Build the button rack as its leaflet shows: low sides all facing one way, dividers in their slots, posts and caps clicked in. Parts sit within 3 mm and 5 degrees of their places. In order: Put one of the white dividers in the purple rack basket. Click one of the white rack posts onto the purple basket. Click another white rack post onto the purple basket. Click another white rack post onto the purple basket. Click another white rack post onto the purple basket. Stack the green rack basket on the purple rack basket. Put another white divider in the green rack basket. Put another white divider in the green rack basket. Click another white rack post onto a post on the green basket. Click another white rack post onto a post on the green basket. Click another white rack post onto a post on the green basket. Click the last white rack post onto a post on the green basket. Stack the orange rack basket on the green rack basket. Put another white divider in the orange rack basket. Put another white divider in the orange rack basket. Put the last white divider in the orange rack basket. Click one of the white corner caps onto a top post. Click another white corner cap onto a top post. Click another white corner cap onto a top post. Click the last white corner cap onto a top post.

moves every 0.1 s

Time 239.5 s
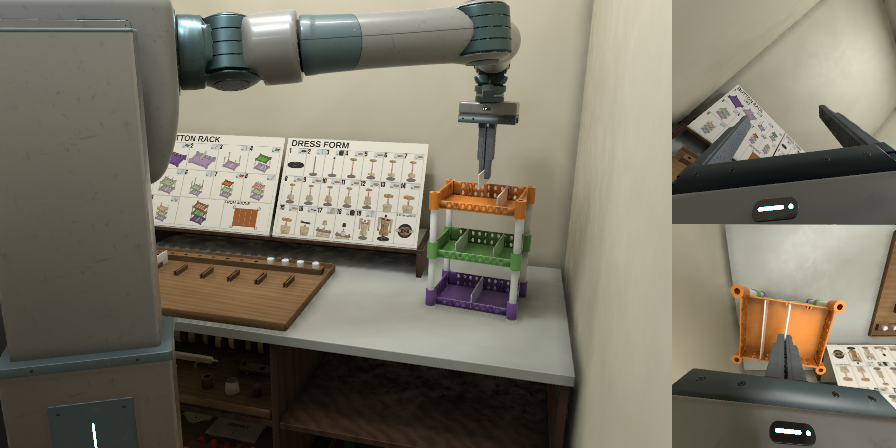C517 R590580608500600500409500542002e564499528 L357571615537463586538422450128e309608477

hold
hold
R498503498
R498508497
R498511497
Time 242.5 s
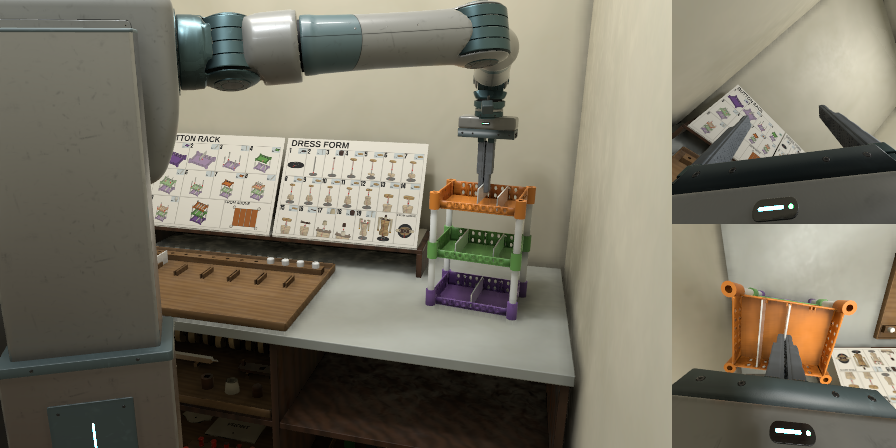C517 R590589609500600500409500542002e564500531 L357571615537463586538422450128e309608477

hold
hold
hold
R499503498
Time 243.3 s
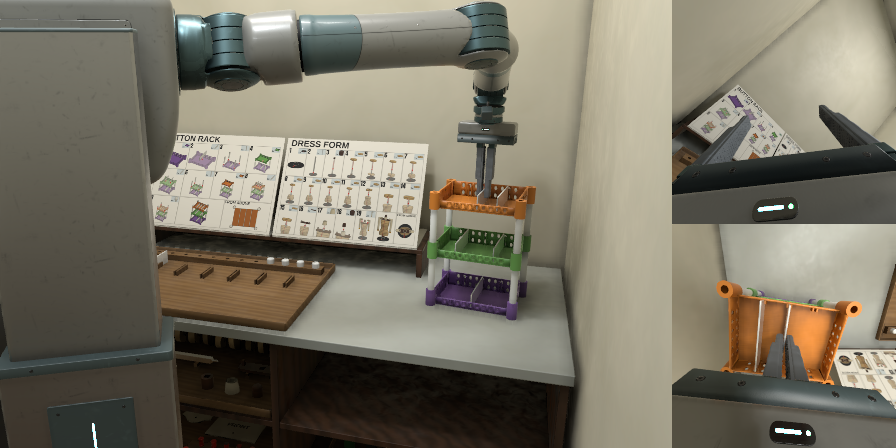C517 R590592609500600499409500542014e564500531 L357571615537463586538422450128e309608477

hold
hold
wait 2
R499491499
R498482500
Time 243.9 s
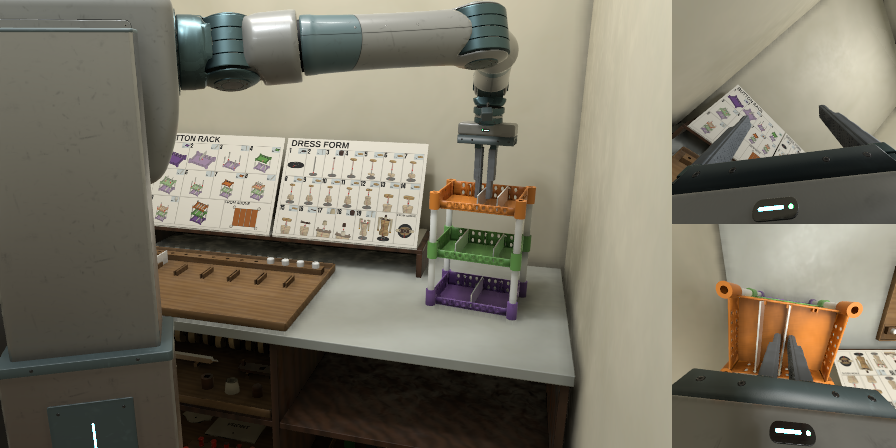C517 R590592608500600499409500542014e564500531 L357571615537463586538422450128e309608477

R493471501
R484466502
R467473506501499500500e501500494
R450486511500499500506
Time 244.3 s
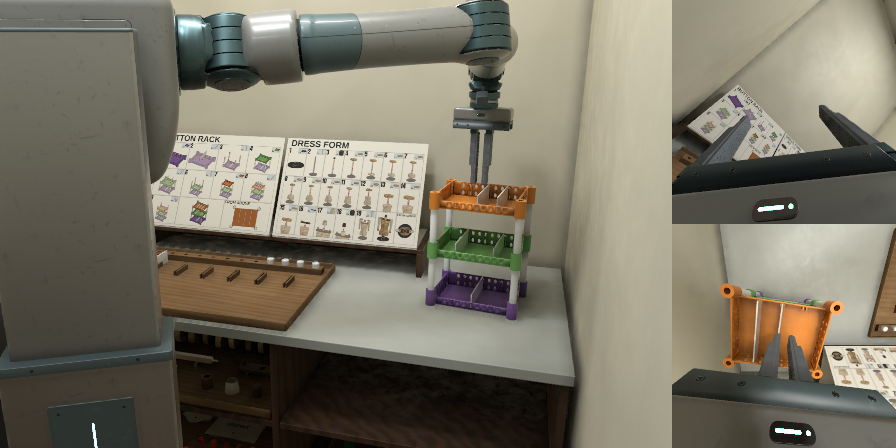C517 R586583609500600500409500542014e564499529 L357571615537463586538422450128e309608477

R437497515
R432503516500499500500
R431504516500498500500
R432505515
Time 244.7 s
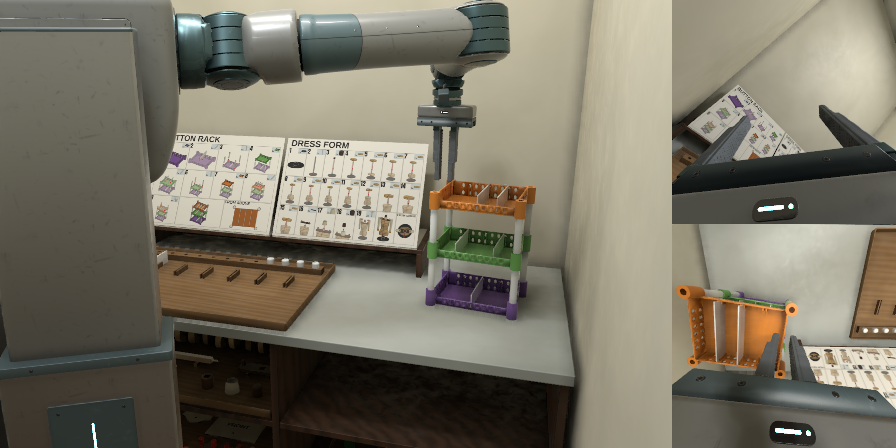C517 R564583615501600500409501540020e564500531 L357571615537463586538422450128e309608476

R432509515500498501500
R433514514
R434518515
R434519515500499501500
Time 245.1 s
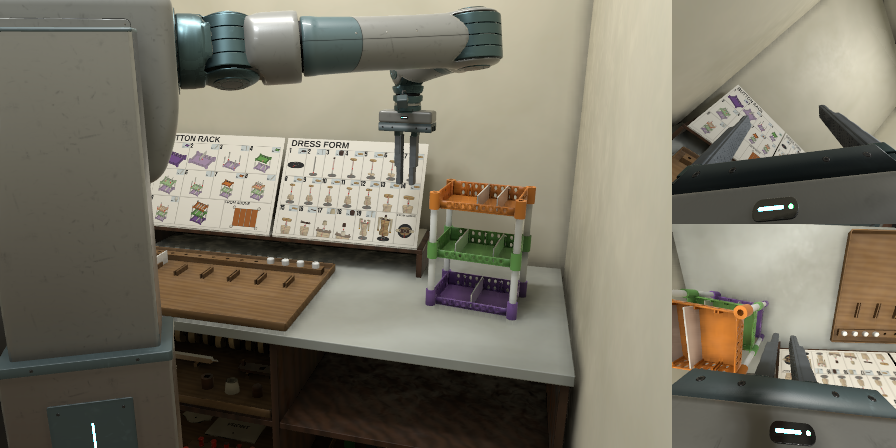C517 R542587620501600500408501539020e563502540 L357571615537463586538422450128e309608476

R434520515500498501500
R434520515
R434520515
R434520515501499500500
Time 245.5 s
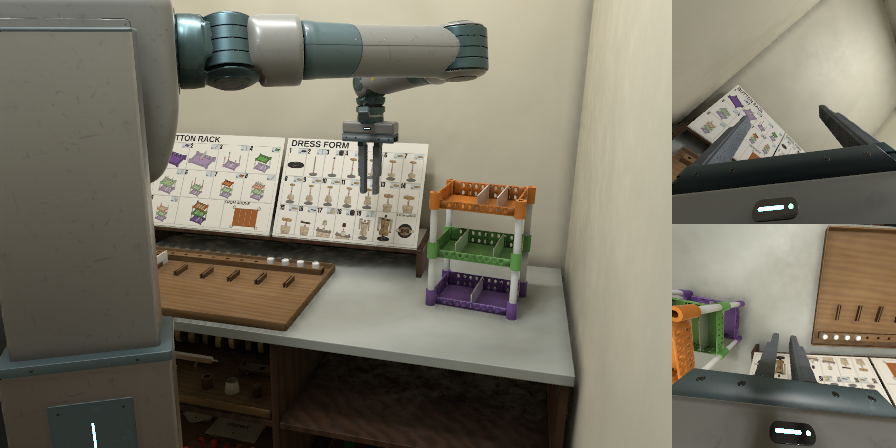C517 R520595625500600500407500537020e560508553 L357571615537463586538422450128e309608476

R435520515501498500500
R435520515
R435520515e475524549
R434520514500499500500e472522550
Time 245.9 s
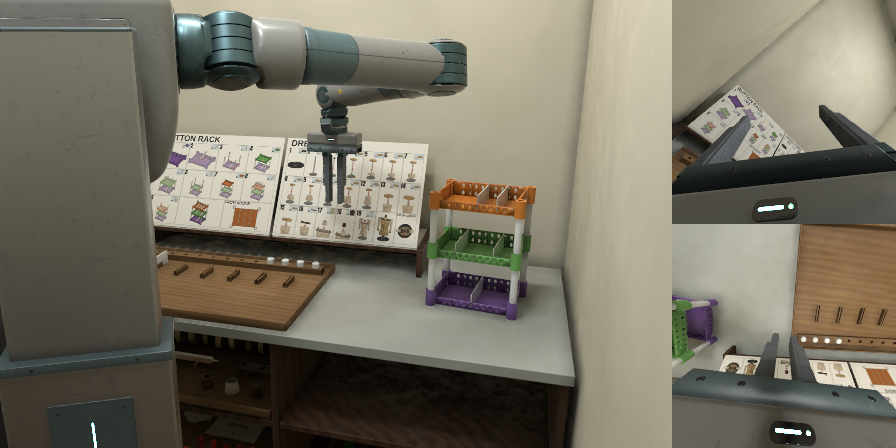C517 R499602630500600500407500536020e553517568 L357571615537463586538422450128e309608476

R434520515500498500500e469524549
R434520515e466525548
R435520515e463526546
R435520514500499500500e460524545
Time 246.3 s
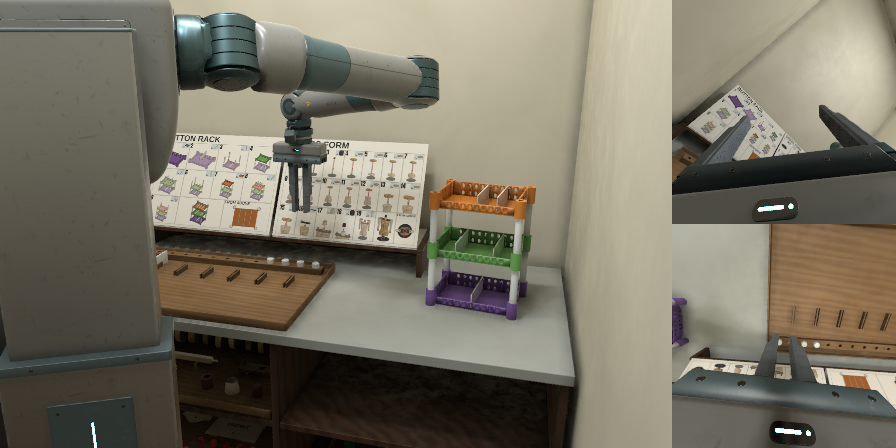C517 R477609636500600500406501534020e542525584 L357571615537463586538422450128e309608476

R435520515
R434520515501498500500
R434520515
R434520515501498501500
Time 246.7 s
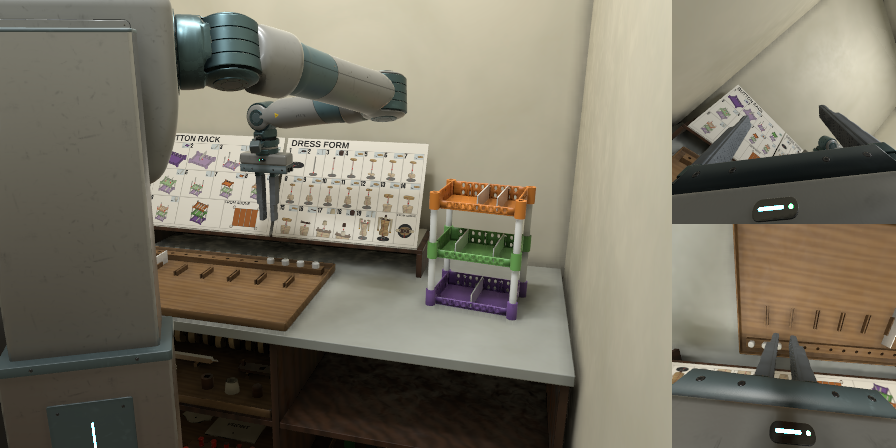C517 R455616641501600500406501533020e526533598 L357571615537463586538422450128e309608476

R435520514
R435520515
R435520514500499500500
R434520515501498500500
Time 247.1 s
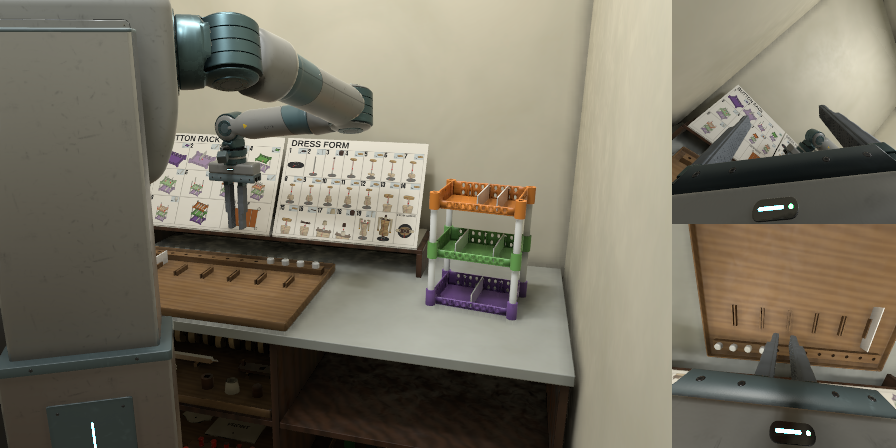C517 R434623646500600499405500532020e508541609 L357571615536463586538422450128e309608476

R435521515e437516524
R435520515
R435520515501499500500
R435520515
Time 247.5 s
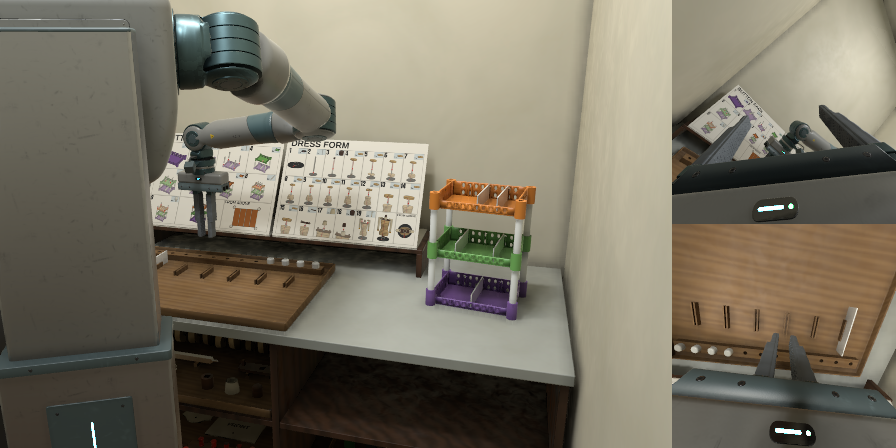C517 R412631651500600499405501530020e487546616 L357571615536463586538422450128e309608476

R435520515501498500500
R436520515
R440519514501498501500
R445519513
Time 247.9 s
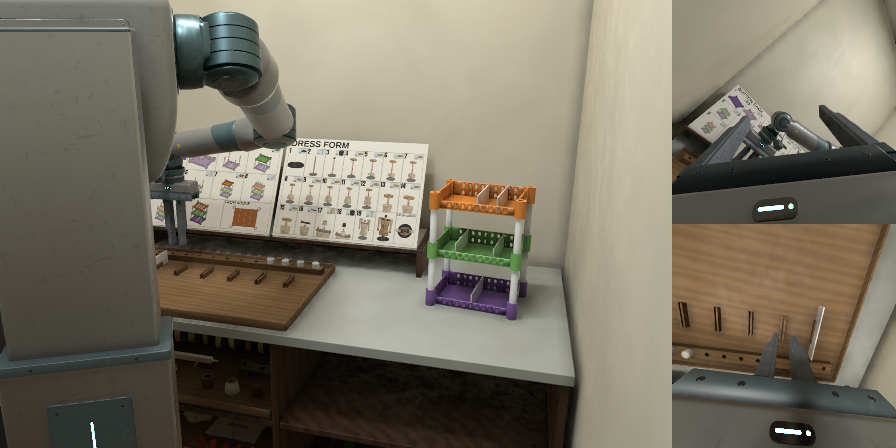C517 R393637655501600499404501529020e463551618 L357571615536463586538422450128e309608476

R454516511
R463514508501499500500
R474510506
R483507504
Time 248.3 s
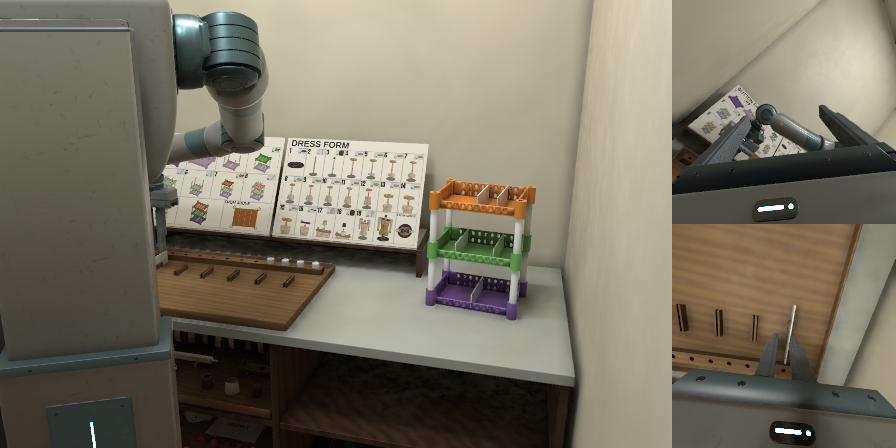C517 R376643659501600499404501527020e446553616 L357571615536463586538422450128e309608476

hold
hold
hold
hold
hold
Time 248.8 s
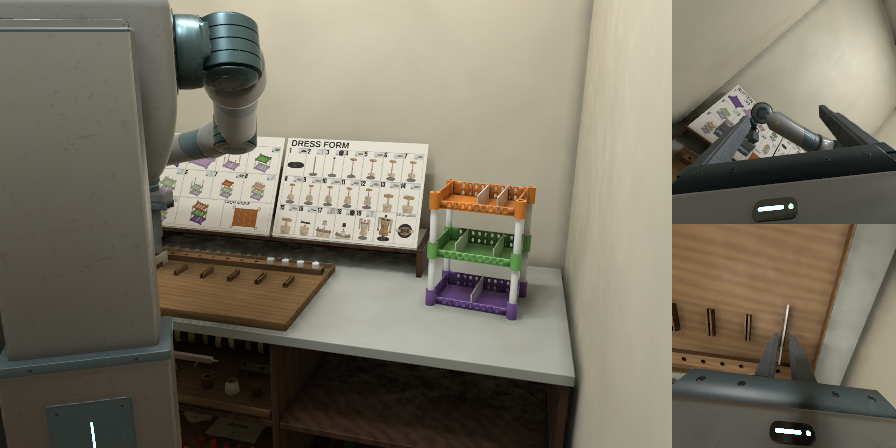C517 R374644660500600500404501527020e443553616 L357571615537463586538422450128e309608476

hold
R502499500
hold
hold
R501499499
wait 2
R501504499
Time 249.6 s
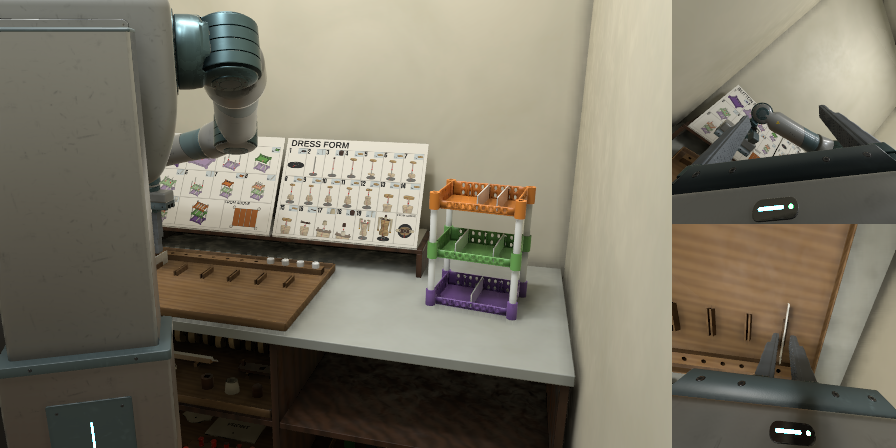C517 R374644660500600500404500527020e443553616 L357571615537463586538422450128e309608476

R501511499
R501519499
R500523499
R501520499
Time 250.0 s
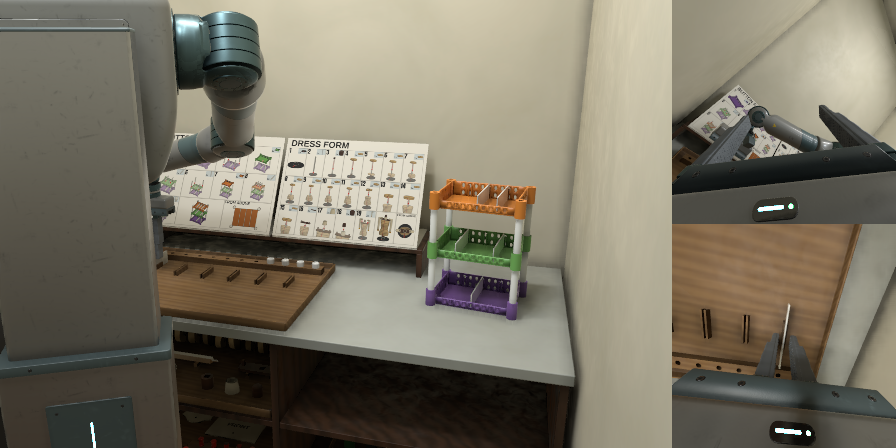C517 R374650660500600500404501527020e441555614 L357571615537463586538422450128e309608476

R501514499
hold
hold
hold
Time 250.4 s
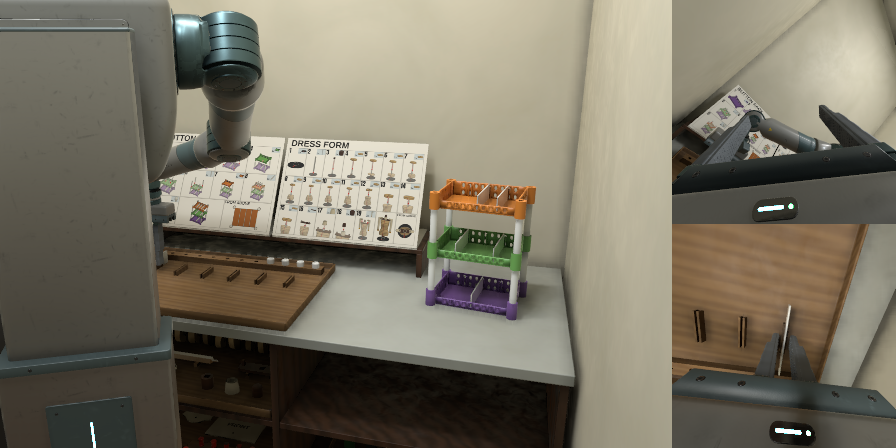C517 R375653660500600500404501527020e440557613 L357571615537463586538422450128e309608476

R501499499500500501480
hold
hold
hold
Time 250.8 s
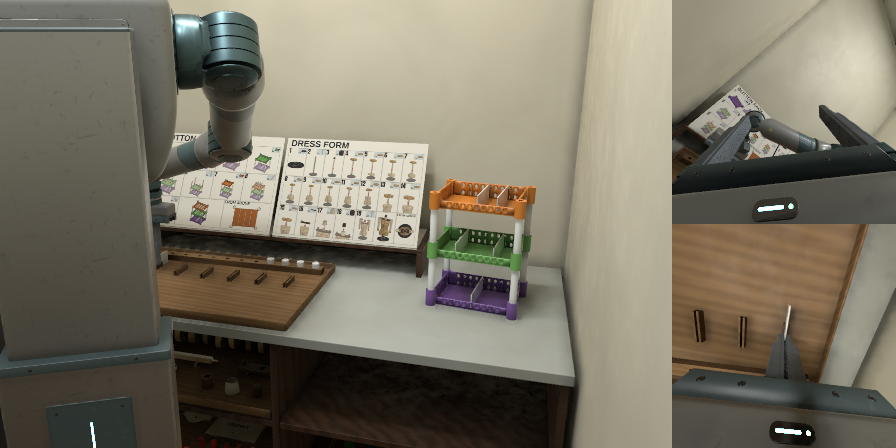C517 R375653660500600500404500527002e440557613 L357571615537463586538422450128e309608476

hold
hold
R500491499
R501482499
R502468499
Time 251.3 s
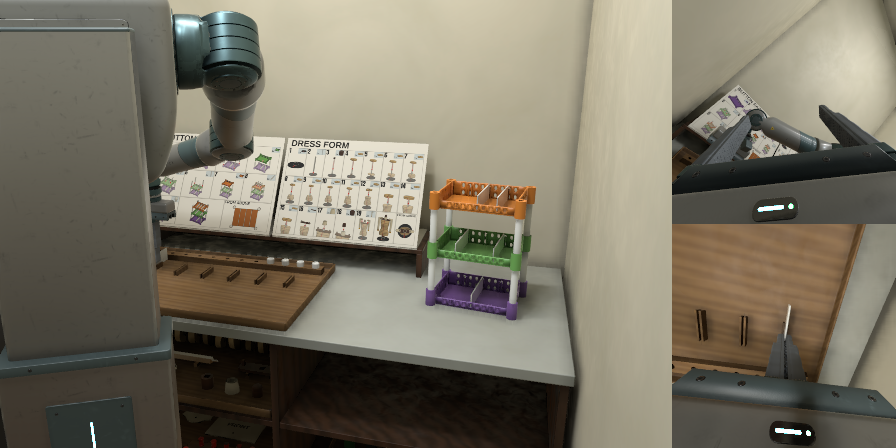C517 R374650660500600500404500527002e441556614 L357571615537463586538422450128e309608476

R507459498
R523457494500501500500
R541461489
R557468485
